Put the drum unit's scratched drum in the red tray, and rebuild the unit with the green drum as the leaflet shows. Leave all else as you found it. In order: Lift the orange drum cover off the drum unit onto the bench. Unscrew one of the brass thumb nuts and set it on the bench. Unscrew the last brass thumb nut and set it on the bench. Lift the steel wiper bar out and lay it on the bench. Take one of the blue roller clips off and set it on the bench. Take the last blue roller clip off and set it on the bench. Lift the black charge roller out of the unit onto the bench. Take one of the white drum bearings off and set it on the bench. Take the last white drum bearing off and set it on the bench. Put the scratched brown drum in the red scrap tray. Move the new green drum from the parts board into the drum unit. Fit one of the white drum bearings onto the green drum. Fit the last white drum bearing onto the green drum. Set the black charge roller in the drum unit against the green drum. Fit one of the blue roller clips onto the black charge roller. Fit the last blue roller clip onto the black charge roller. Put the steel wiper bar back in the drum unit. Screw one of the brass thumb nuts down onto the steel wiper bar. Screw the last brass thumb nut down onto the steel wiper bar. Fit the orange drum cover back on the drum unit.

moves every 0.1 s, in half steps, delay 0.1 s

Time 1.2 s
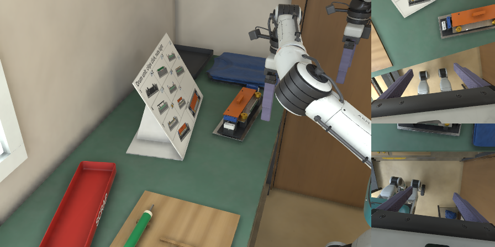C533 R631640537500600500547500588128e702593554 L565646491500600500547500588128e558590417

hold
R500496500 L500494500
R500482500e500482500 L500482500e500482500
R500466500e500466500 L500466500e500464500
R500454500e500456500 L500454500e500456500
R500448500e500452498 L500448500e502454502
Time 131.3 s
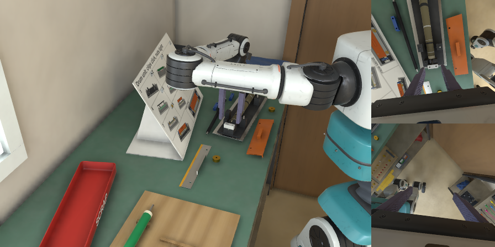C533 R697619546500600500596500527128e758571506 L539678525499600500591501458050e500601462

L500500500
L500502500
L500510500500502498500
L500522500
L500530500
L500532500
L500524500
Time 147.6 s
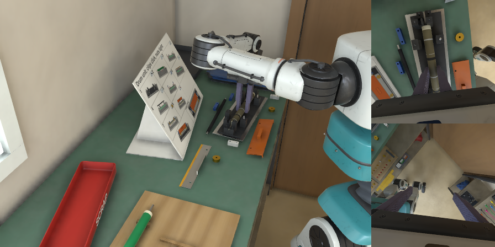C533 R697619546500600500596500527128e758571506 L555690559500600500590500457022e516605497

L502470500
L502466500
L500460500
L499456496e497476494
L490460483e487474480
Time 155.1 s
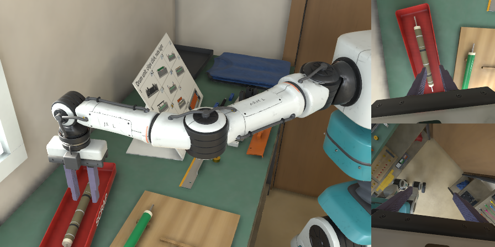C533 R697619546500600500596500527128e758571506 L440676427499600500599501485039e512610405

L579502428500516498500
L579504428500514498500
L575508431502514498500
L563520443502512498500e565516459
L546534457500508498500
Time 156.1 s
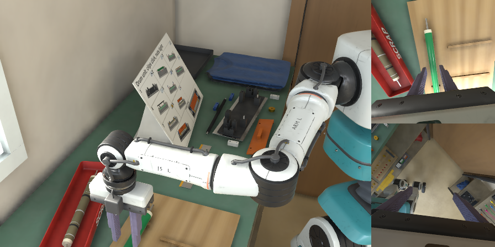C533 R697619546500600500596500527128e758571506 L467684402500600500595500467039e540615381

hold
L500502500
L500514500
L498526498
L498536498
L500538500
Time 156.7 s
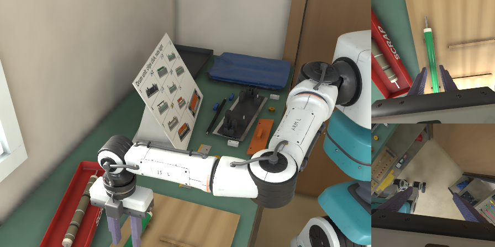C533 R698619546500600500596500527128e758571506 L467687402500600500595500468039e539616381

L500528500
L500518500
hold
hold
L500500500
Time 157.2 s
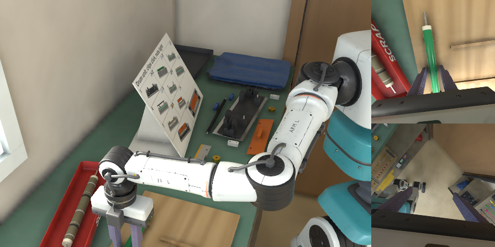C533 R697619546500600500596500527128e758571506 L467693402500600500595500468039e539618382

L500500500500500500460
hold
hold
hold
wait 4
L500486500
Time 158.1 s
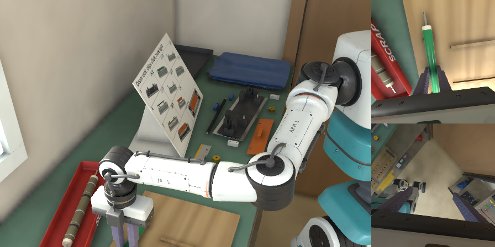C533 R697619546500600500596500527128e758571506 L467693402500600500595500467022e539618382

L500468502
L503442506
L510426515500502498500e501478496
L524432539
L536450566
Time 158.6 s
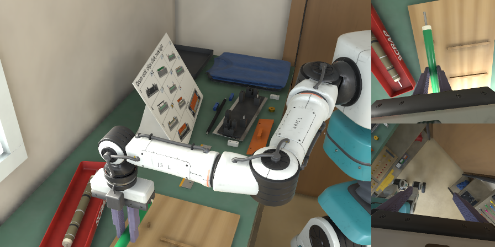C533 R697619546500600500596500527128e758571506 L468680404500600500594500467022e540614381

L546474582
L551492592502502500500
L552500596e493508505
L552502598502502498500e483512510
L552502598e474508516
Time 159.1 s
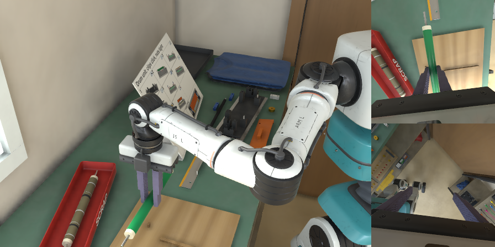C533 R698619546500600500596500527128e758571506 L481675427499600500594500466022e540613380

L552500598e468502519
L554500597502502500500e463500523
L554500595502504500500e458498528
L552500596e450500535
L552500596502502498500e442496547
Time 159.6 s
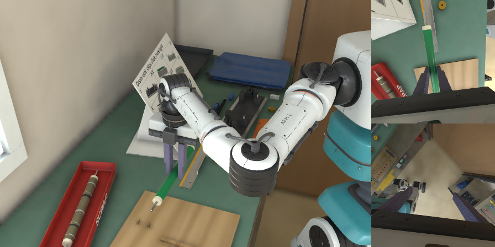C533 R698619546500600500596500527128e758571506 L496675453499600500593500464022e532613386

L552498596e437494557
L554500595500502500500e435494566
L552500596502504500500
L552500596
L552498596
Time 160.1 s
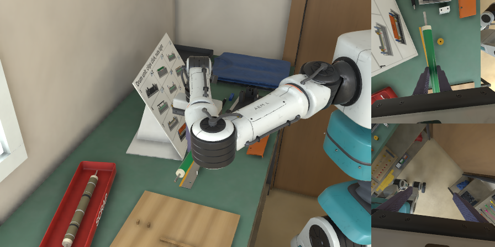C533 R697619546500600500596500527128e758571506 L509675477499600499593500462022e514611402

L552498596500502500500
L552500596
L552500596502502500500
L552498596
L552498596502504498500
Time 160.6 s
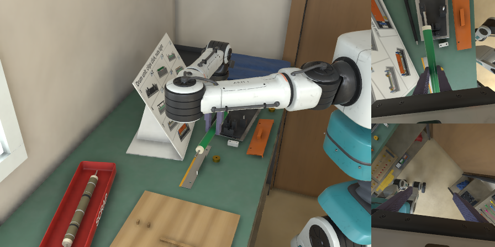C533 R697619546500600500596500527128e758571506 L525675505499600499592500461022e501605432

L552500596
L552500596502502500500e506478616
L554498595
L552496596502502502500
L552500594502502500500
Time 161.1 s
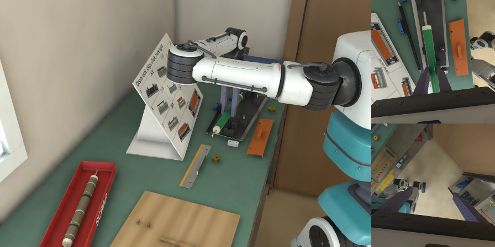C533 R697619546500600500596500527128e758571506 L540675531500600499591500459022e501599465

L552500594502502500500
L550502594
L547504588
L536514566
L522520539
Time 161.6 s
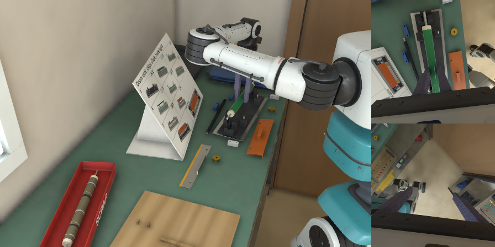C533 R698619546500600500596500527128e758571506 L552676554500600499591500458022e512599492

L508520517
L501516506
L498510500
hold
L498502500
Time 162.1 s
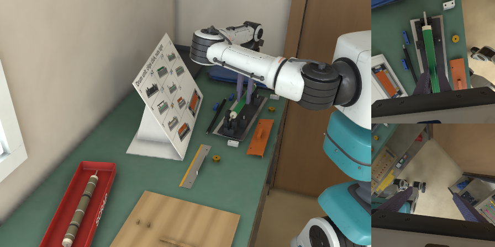C533 R697619546500600500596500527128e758571506 L555680559500600500591500458022e516601497

hold
L500500500
hold
L500498500500502500500
L500500500e500490498
Le500496500
L500506498
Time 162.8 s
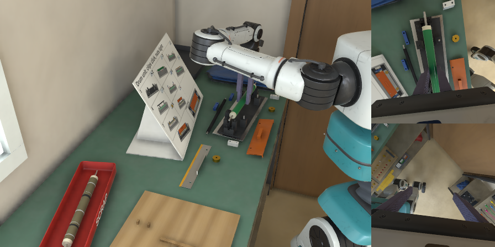C533 R697619546500600500596500527128e758571506 L555681559500600500590500457022e516601497

L500512498
L500518500
L500516500
L500512500
L500508500500502498500
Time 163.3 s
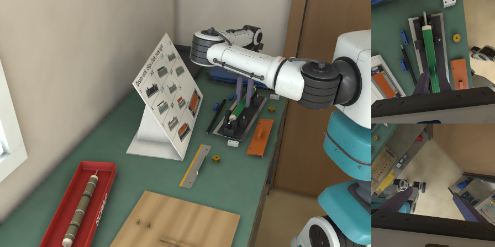C533 R697619546500600500596500527128e758571506 L555684559500600500590500457022e516602497

hold
L500502500500502500500
hold
hold
L500508500
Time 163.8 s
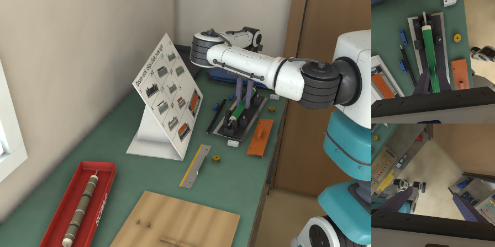C533 R697619546500600500596500527128e758571506 L555685559500600500590500457022e516603497

L500516500
L500518500
L500518500
L500514500
L500510500
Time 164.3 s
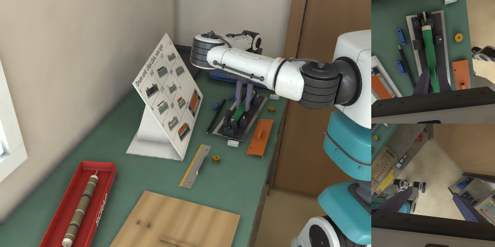C533 R697619546500600500596500527128e758571506 L555689559500600500590500457022e516605497

hold
hold
L500502500500502500517
L500500500
hold
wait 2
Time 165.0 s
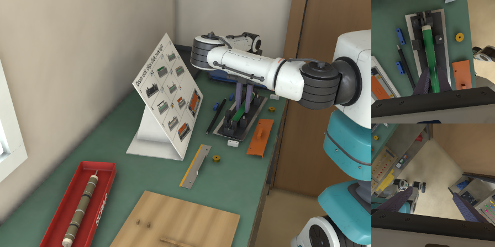C533 R697619546500600500596500527128e758571506 L555690559500600500590500457022e516605497

L500500500500500500500
hold
hold
L500488500e498488500
L500472500e497482496
L500454500e497478496
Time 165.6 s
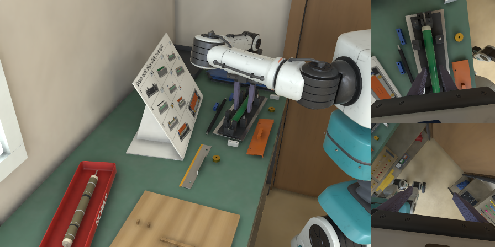C533 R697619546500600500596500527128e758571506 L555689559500600500590500457039e516605497

L502444502e497474494
L514452512
L530468528500498500510
L551482549500496500500
L567492563500496500500
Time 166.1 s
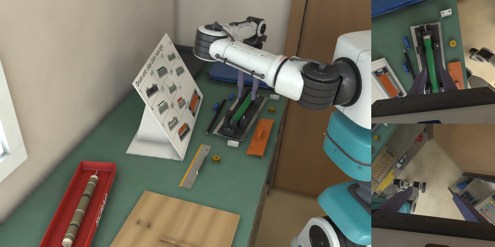C533 R697619546500600500596500527128e758571506 L560677563500600500591500458043e518599499

L577498570500494500500
L577500574502494500500e584502565
L577500574502494500500e594500562
L577502574502492502500
L574514568
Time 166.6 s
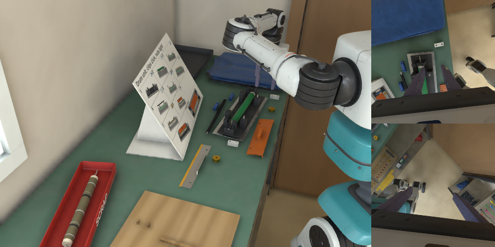C533 R697619546500600500596500527128e758571506 L581676582500600500593499463049e540600517

L565528561502496500500
L545544544502496500500
L522556525504496499500
L506550511
L501532504
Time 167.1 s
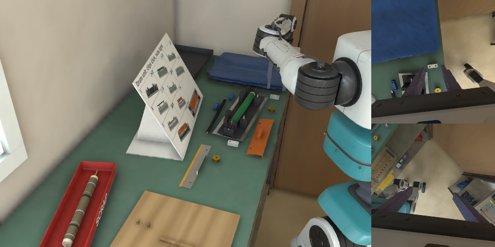C533 R698619546500600500596500527128e758571506 L593686594501600500594500467049e564608525

L500514502
hold
hold
hold
L500508500
L500518500
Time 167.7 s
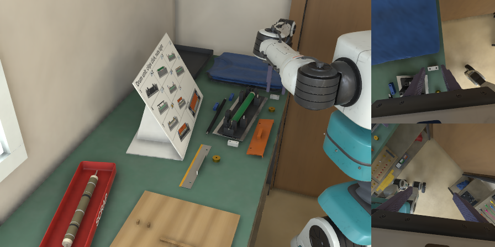C533 R697619546500600500596500527128e758571506 L593689594501600501594500467049e564611525

L500526500498500502500
L500528500
L500524500
L500514500
hold
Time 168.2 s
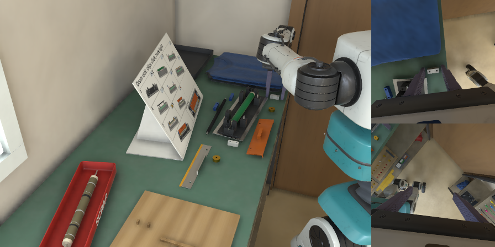C533 R698619546500600500596500527128e758571506 L593695594499600500594501467049e567614525

hold
hold
L498500500500500500460
L500500500500500500460
L500500500500500500460
hold
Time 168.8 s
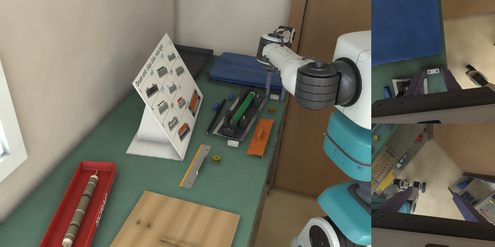C533 R697619546500600500596500527128e758571506 L593696594499600500594501467049e567615525

L500500500500500500460
L500500500500500500490
L500500500500500500490
L500500500500500500490
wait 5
L500488500
L500472500
L498448500500502500500e488464502
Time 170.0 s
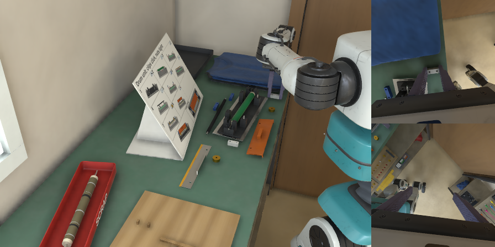C533 R697619546500600500596500527128e758571506 L593694594499600500594501467035e567614525

L494428499
L475424497500504500500
L455434496500508498500
L431460496500510498500
L416486494498510500500
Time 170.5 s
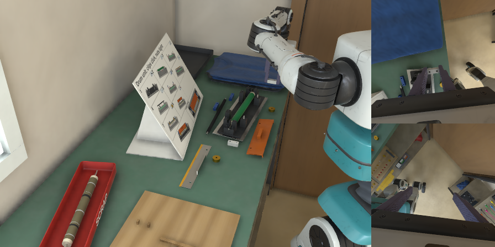C533 R698619546500600500596500527128e758571506 L586677594500600501593500462035e559604524

L425506496498508500500
L445518498500506500500
L469528498e483508496
L490534499
L498528500
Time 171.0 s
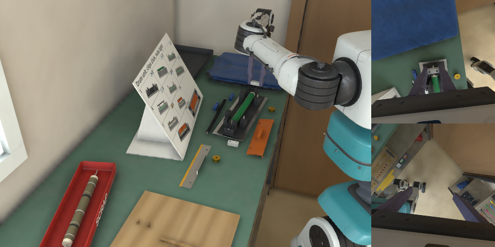C533 R697619546500600500596500527128e758571506 L571680593500600501590500457035e549605521

L500518500
L500508500
L500504500
L500502500
hold
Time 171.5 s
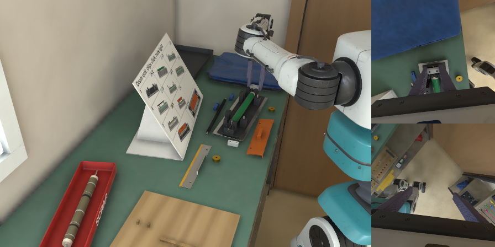C533 R697619546500600500596500527128e758571506 L571684593500600501590500457035e549607521

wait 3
L502502500
L502506500
L500512500
L500512500
L500510500
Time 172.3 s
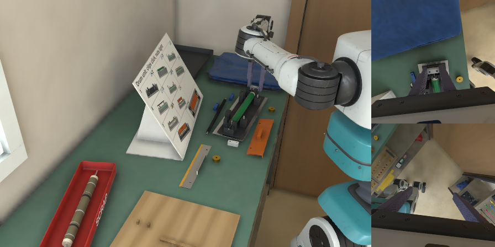C533 R698619546500600500596500527128e758571506 L571686593500600501590500457035e550608521

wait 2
L500510500
L500514500
L500520500
L500524500
L500526500
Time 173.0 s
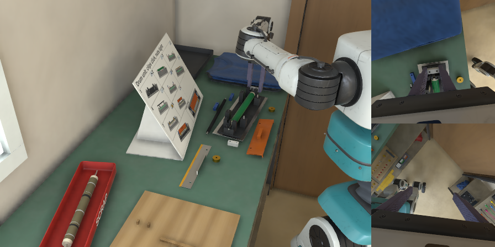C533 R698619545500600500596500527128e758571506 L571686593500600501590500457035e550608521

L500524500
L502516500
L502510500
L502502500
L502496500
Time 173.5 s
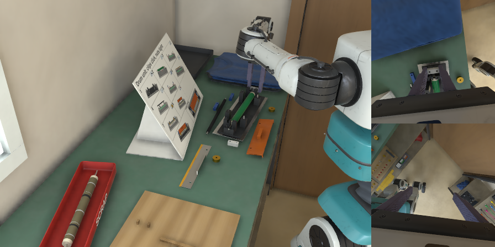C533 R698619546500600500596500527128e758571506 L571686593500600501590501457035e550609521

hold
L502494500
hold
hold
L502496500500500500515
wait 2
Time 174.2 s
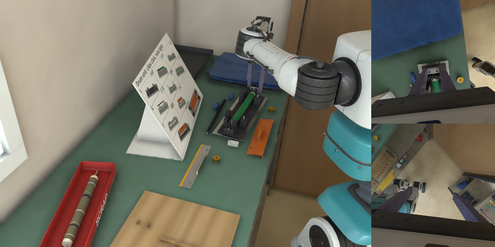C533 R697619546500600500596500527128e758571506 L571686593499600500590501457035e550608521

hold
L498502500
hold
hold
hold
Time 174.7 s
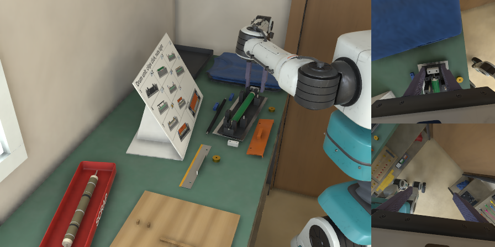C533 R697619546500600500596500527128e758571506 L572686593500600501590500457050e550608521

L500488500
L498472498
L497460494
Re500500500 L494460485e476470489
L484468456
L473482425
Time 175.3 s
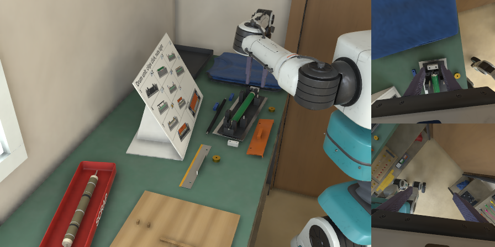C533 R698619546500600500596500527128e758571506 L571679592500600501590501457050e547604520

L467492406498498498500
L464498400498496498500
L463500396498496498500e417488427
L463502394498496498500e424488422
L463500394498496500500e432494419
